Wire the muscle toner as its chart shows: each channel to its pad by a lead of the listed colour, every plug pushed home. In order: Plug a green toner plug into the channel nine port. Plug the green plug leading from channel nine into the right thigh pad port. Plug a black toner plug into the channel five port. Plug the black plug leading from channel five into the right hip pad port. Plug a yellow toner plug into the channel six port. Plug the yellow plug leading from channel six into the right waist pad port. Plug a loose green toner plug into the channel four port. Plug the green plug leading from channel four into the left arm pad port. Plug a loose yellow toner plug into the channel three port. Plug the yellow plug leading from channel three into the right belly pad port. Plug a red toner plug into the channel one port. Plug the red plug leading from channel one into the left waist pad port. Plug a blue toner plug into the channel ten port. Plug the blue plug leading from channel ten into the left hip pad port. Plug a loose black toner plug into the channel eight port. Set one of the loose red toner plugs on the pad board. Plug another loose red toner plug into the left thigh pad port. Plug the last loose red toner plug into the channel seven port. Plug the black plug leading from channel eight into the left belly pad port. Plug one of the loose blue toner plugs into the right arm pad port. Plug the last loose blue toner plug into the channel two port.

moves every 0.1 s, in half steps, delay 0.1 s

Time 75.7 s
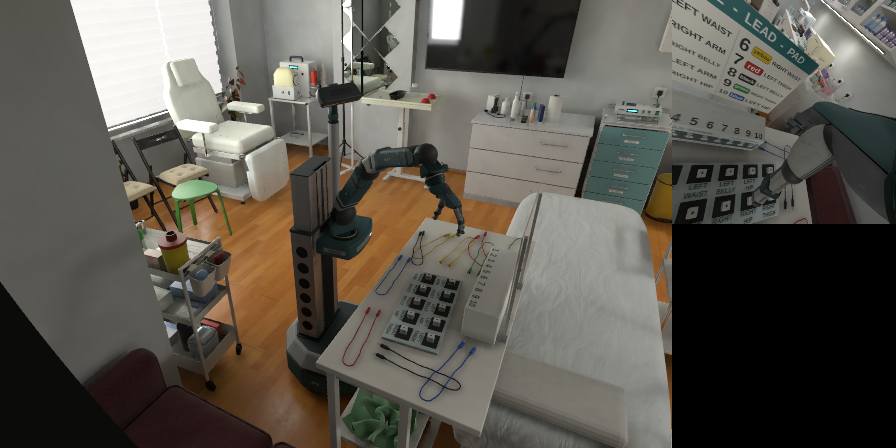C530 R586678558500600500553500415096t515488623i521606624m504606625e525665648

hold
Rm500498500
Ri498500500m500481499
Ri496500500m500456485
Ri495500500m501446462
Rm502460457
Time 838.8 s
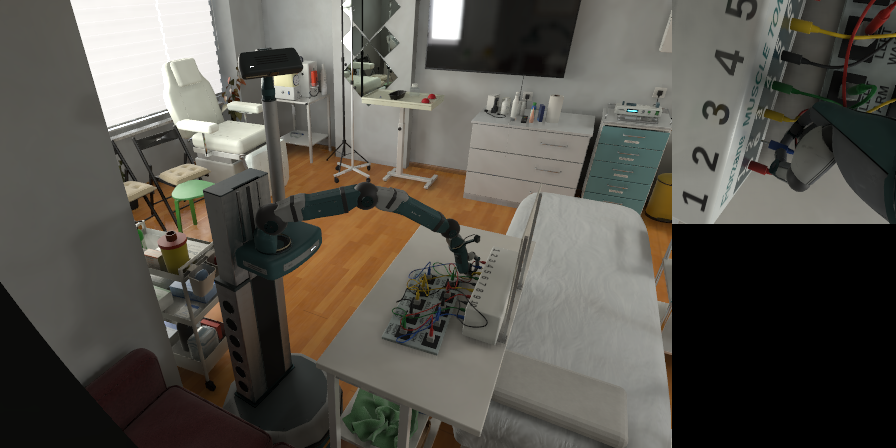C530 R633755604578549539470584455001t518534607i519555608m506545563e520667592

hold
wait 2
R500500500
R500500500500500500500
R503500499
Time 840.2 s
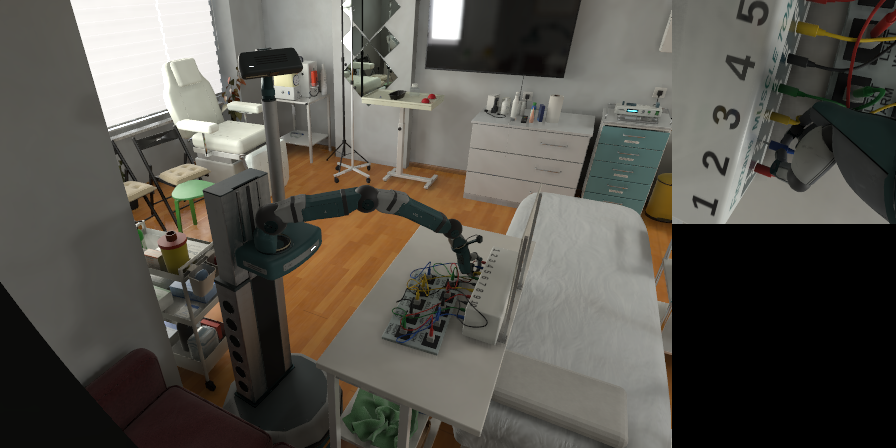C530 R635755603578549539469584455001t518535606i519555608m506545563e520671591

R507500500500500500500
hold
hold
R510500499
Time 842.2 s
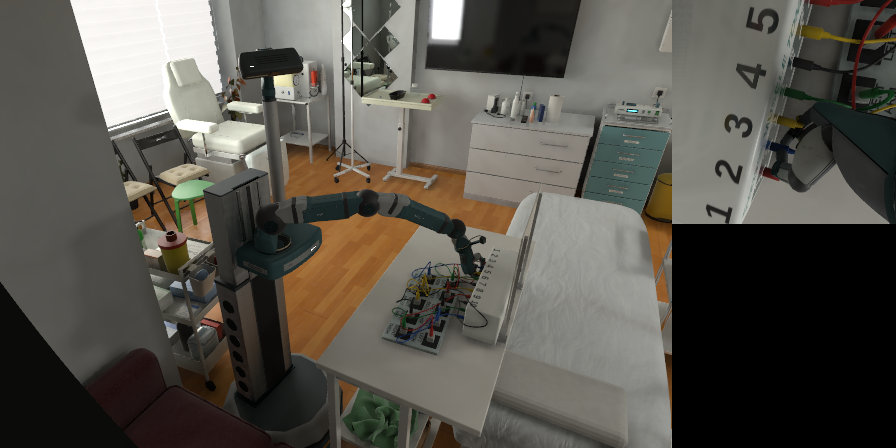C530 R637754601579549537467584457001t517534607i519555608m506545562e521674590

R494500506t502508496i502493496
R494500506t501507496i501493496
hold
Rt500507497i501494497
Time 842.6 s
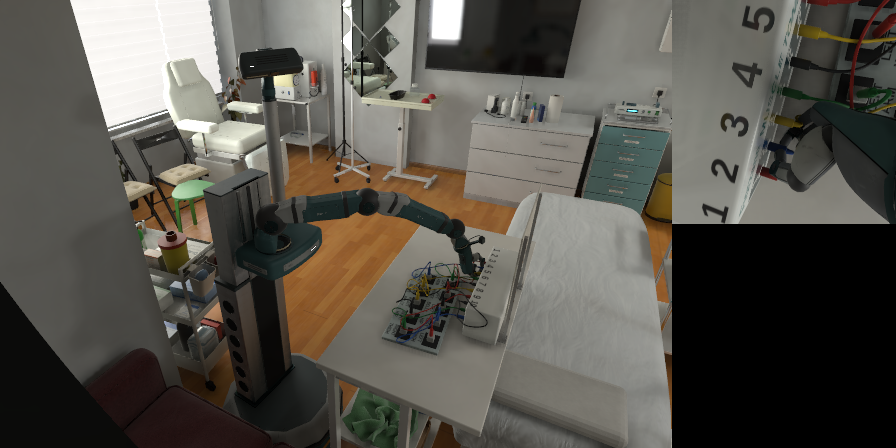C530 R637754602579549537467584457001t518533607i519555609m506545562e521672591

hold
Ri501495497m500500501
Rt500506497
hold
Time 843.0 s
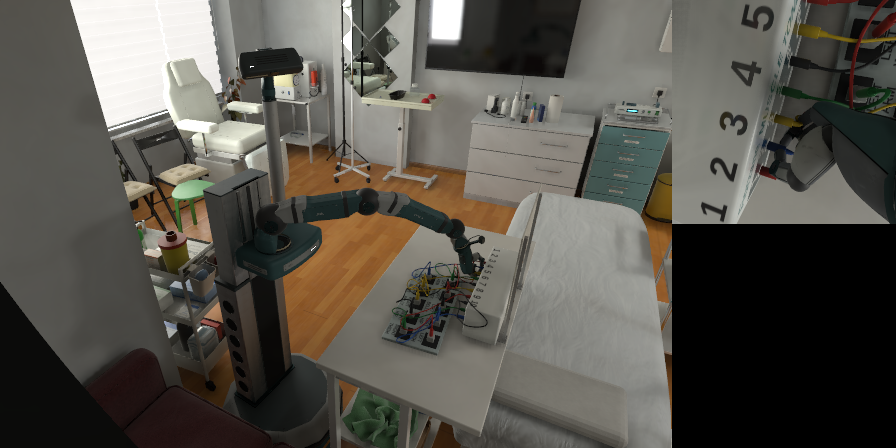C530 R636754602579549537467584457001t518534607i519555609m506545563e521672591

R498500499t500504498i501498498m500500502
R498500499500500500500t500500499i500503499m500498507
Rt499498500i499507499m500497509
R502502501501500498500t499497500i499507499m500499508
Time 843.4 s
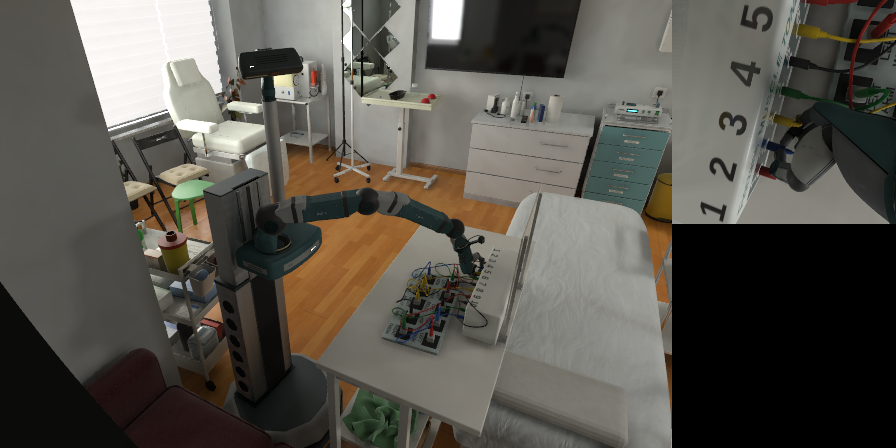C530 R636754602579550537467584457002t518533607i518558608m506543569e521672591

R506504501503502488500i499506500m500499503
R508504502504502477500t500499499i499504500m500500502
R505504503502500480500t500500499m500501502
R502504504501500491500
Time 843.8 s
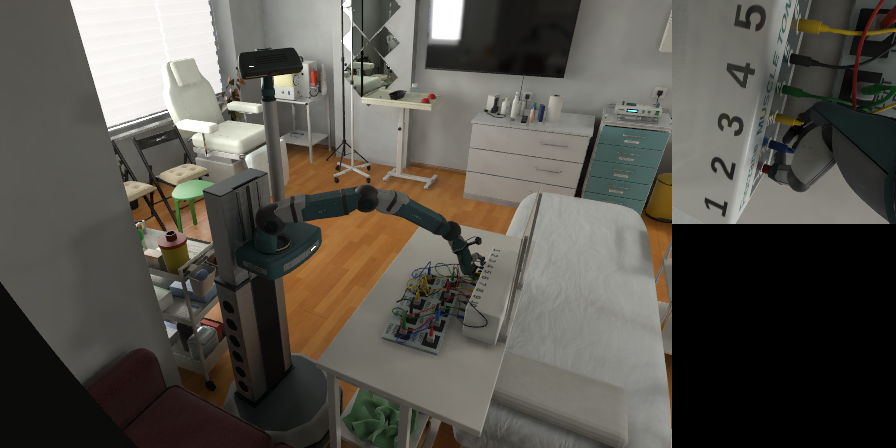C530 R637754602584540537476588459007t517531606i518563607m506543573e520669591

hold
hold
R501506505
R503508506t500505500i500496500
hold
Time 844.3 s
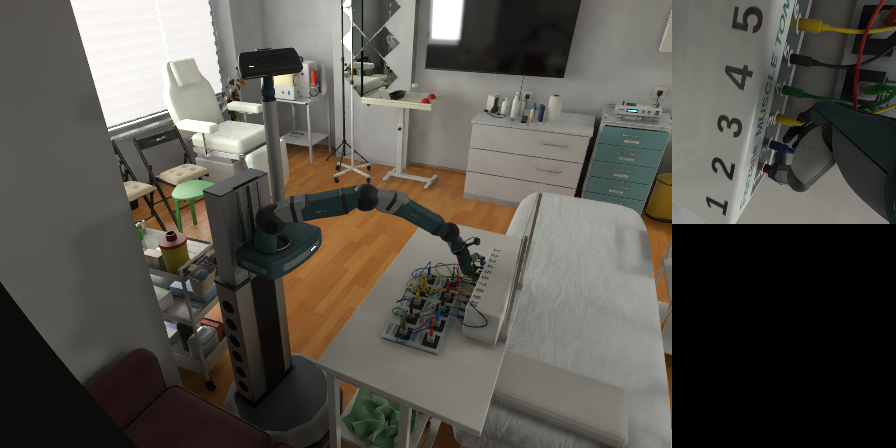C530 R637754602584540537476588459007t517531606i518563608m506543574e520669591

Ri500495500
Rt500497500i500495500
hold
Rt501502498i501497498
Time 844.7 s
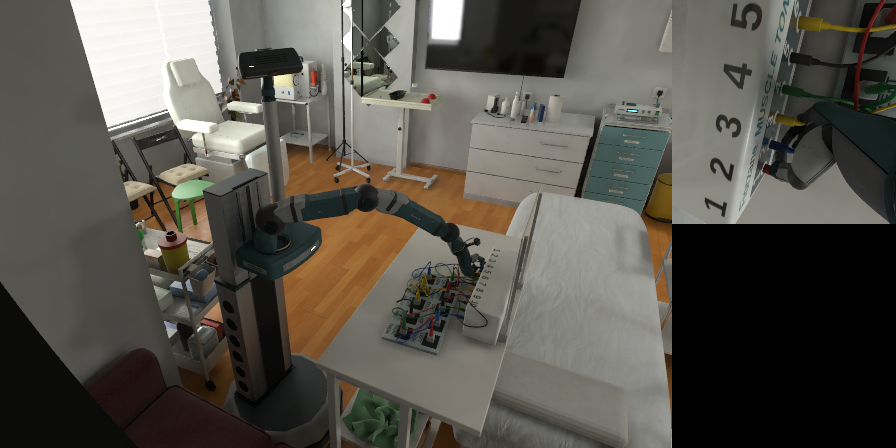C530 R637755602584540537476588459003t517532607i518557608m506543574e520669591

Rt501512495i502491495m500500497
Rt502519490i503486490
Rt502520489i503484489m500500497
Ri503483489m500500497
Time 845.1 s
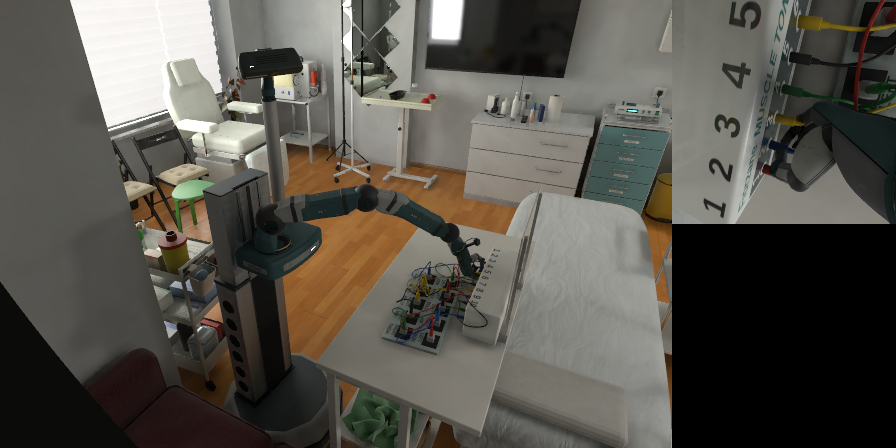C530 R637755602584539537476588459000t518534606i519556607m507544572e520669591

R503502502m500500497
R512500500t502520488m500500497
R519496495i503482488m500500497
R519496495
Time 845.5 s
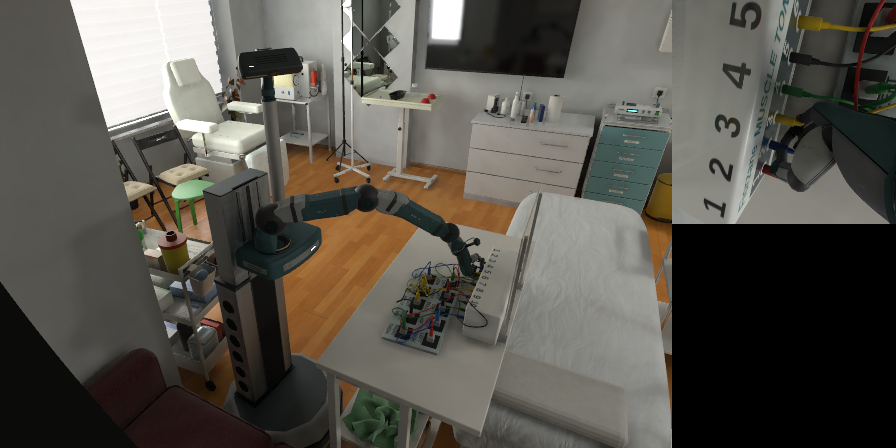C530 R638754602584540537476588459000t517535606i519556608m507544568e520670591

Rm500500497
hold
R515498497
Rt504519489i504481487m500501498
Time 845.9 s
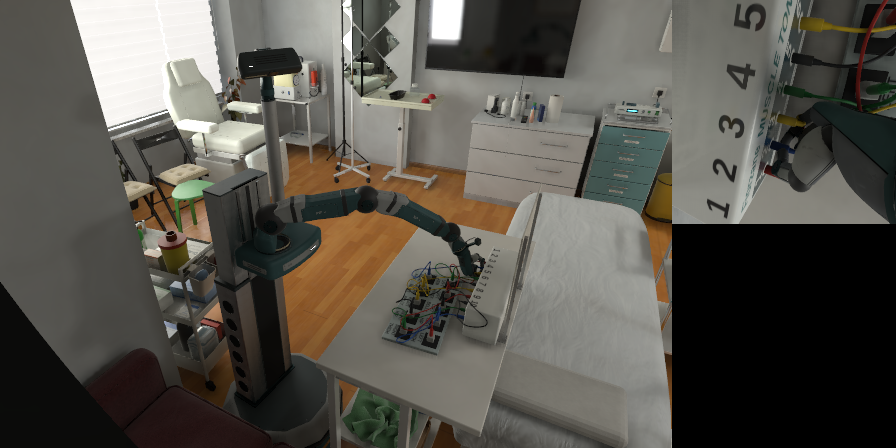C530 R638754601584540536476588459000t516536605i519557608m507544565e520670591

hold
R514498499t505518490i504482488
R506500501501500498500t504514493i503486491m500501499
R496500502500500500500t503511495i502489493
R494502506t503509496i502490495
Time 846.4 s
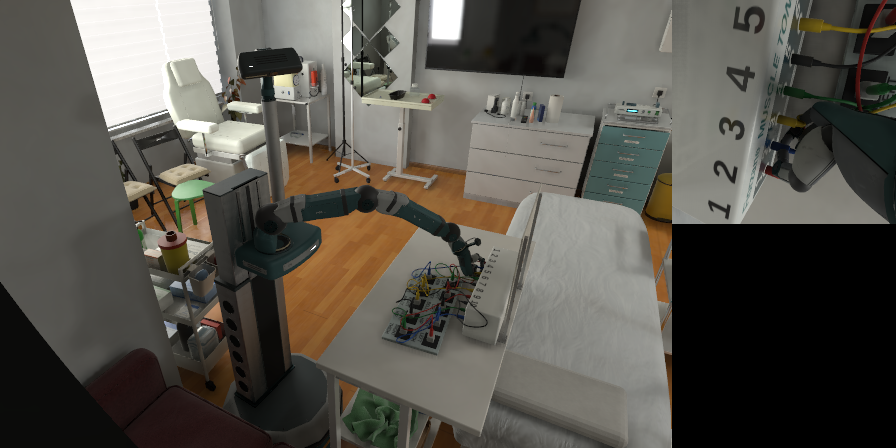C530 R638754601585540536475588460001t516535606i518556608m507545563e520669590

R494502506t503508497i502492496
R494502506500498500500t502507497i501493496
R494502506
R496502507t501507497i501494497
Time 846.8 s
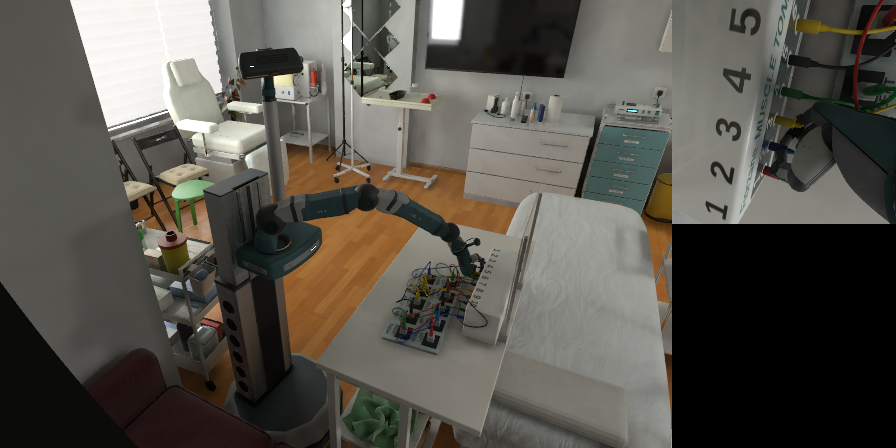C530 R637754601584540536475588460001t517534607i518556608m507545562e520668591

R496500507t501506497
Ri501495497
hold
hold
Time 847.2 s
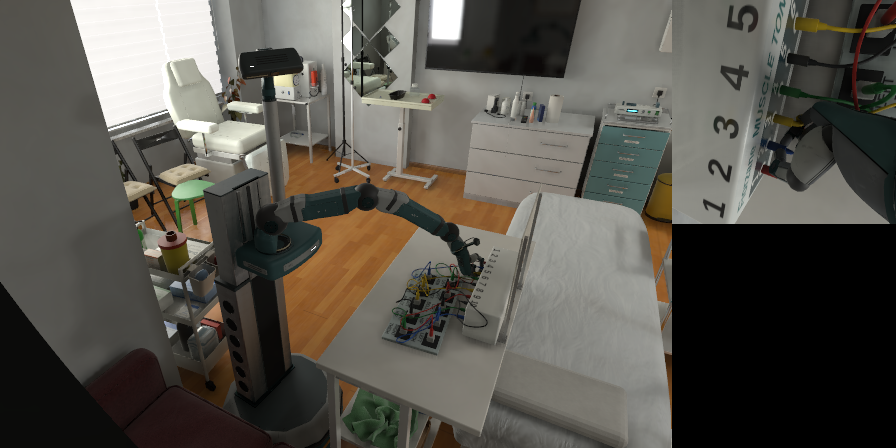C530 R637754602584540536475588460001t519534607i519556608m507545562e520668591

Rm500499501
Rt499505497
R499500502t499503498i500499498m500499503
R498500499t499499500i500504499m500500506
R497500498t499496500i499508499m500500506
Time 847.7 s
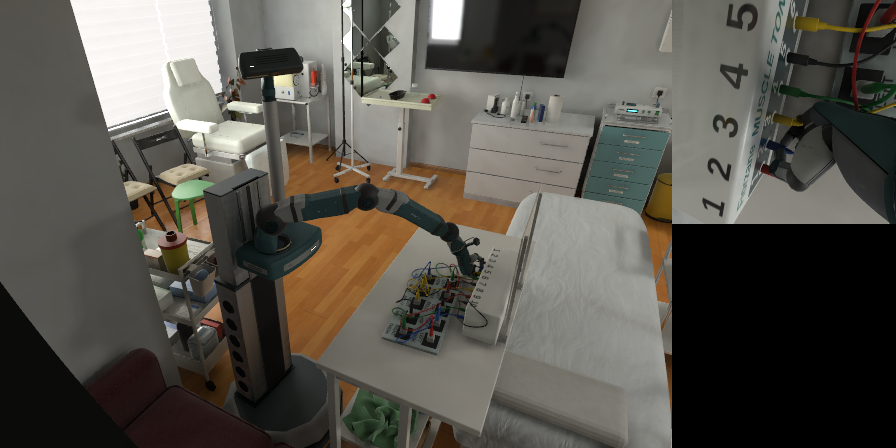C530 R637754602584540536475588460001t519534607i519556608m507544565e520668591

R492498498t499495501i499508500m500500504
R474486494t499496500i499506501m500500503
R456468493500500500500t499499499i499504500m500500503
R455432494t500500499i500503500m500499504
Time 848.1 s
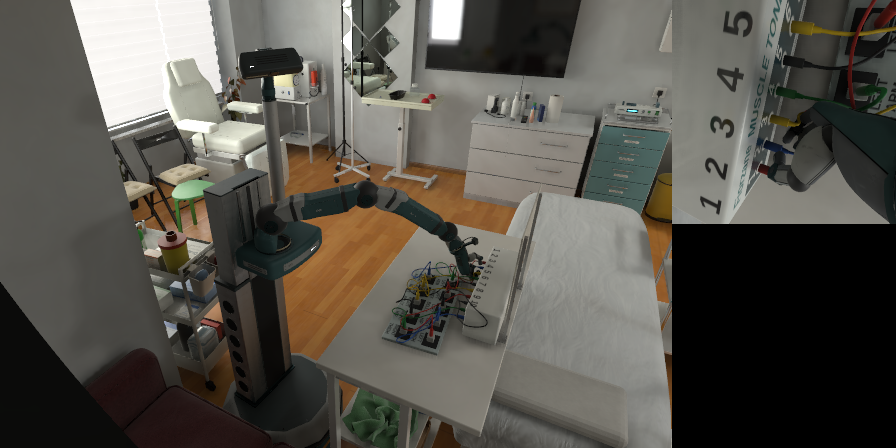C530 R633752601584540536476588459009t517529607i518564608m507544570e518659591

R463398499
R481376501i500501500
R487372502i500498500
R456390500
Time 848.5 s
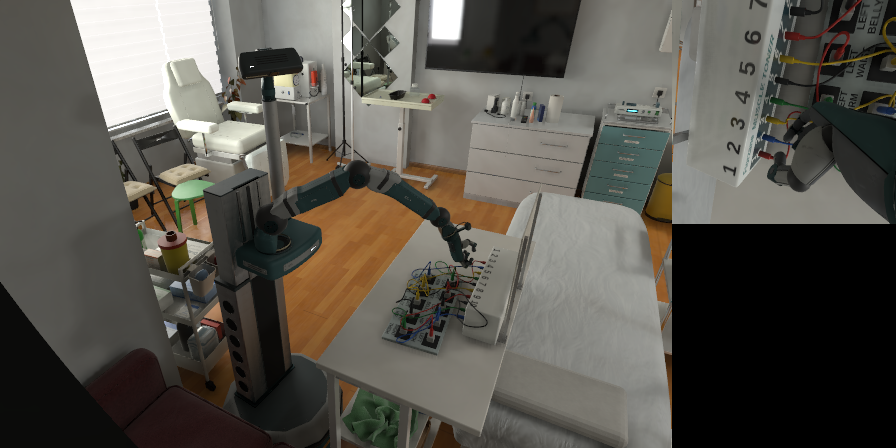C530 R626730601584540536476588459010t518530606i518566608m507543574e509640590

R416414497
R404434498500498500500
R415448499t499494500i499506500
R437464498t498485505i498518506
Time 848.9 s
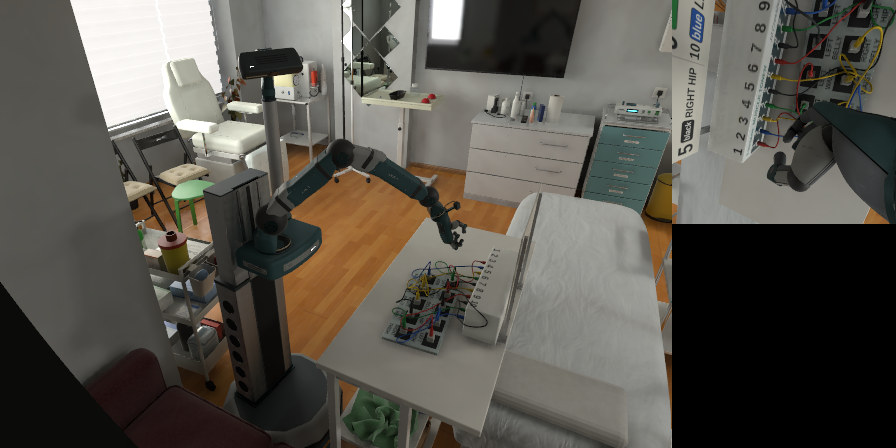C530 R610713600584539537476588459009t518529606i518565608m507543574e493621589

R456474500t497483508i498518508
R477486500
Rt498494504i500504503
Rt499496502i500501501
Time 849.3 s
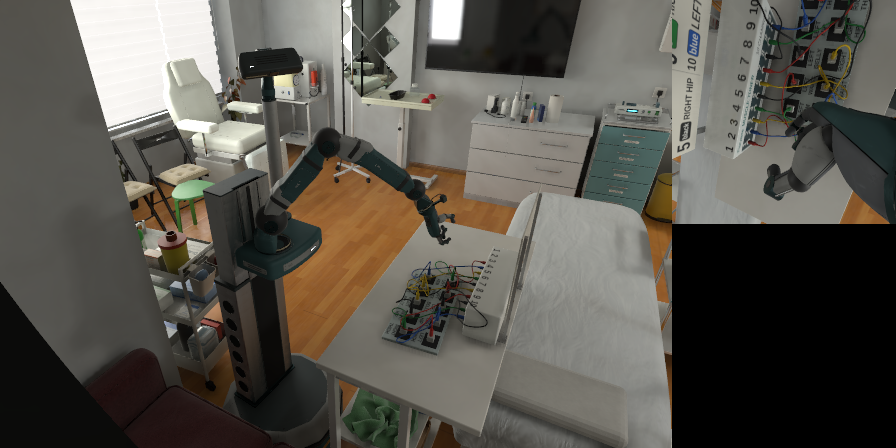C530 R601708600584540537476588459036t515512614i515583615m507543574e488617588

hold
Rt501499500
Rt501500500
hold
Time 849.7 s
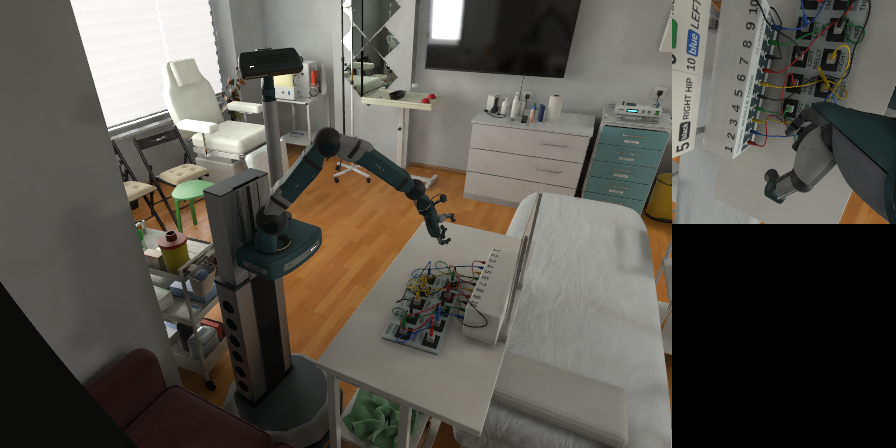C530 R602709600584540537476588459039t515509615i515584616m507543574e488617588

hold
hold
hold
hold
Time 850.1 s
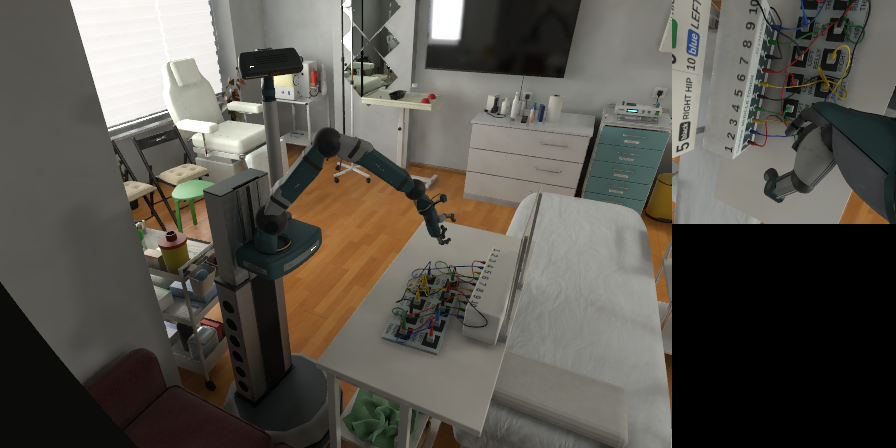C530 R602709600584540537476588459039t515510615i515584616m507543574e488617588

hold
hold
hold
hold
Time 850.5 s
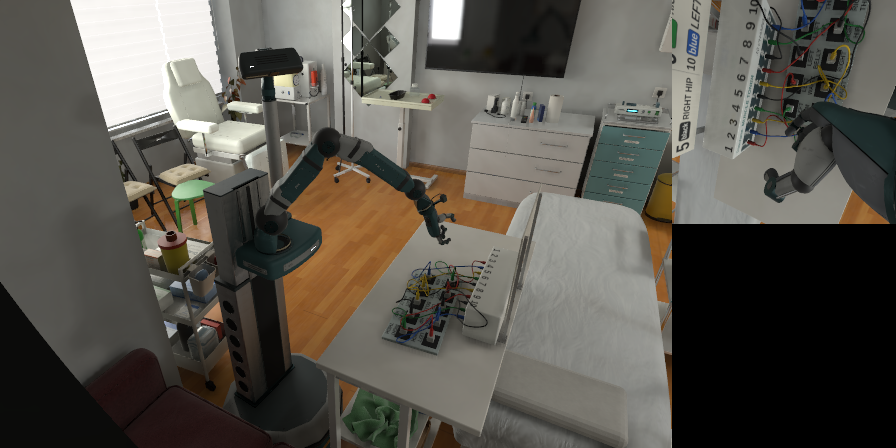C530 R602709600584540537476588459039t515510615i515584616m507543574e488617588

done
